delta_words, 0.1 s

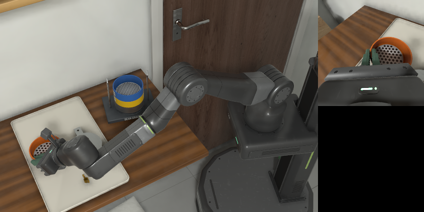R -402 1089 792, -76 59 28, 34 0 94, 6. Base. Camera 1140, 0 73 69, 100 1 0

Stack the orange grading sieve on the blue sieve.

R up 33 near 1 tipaway 0 close 6 B500500500
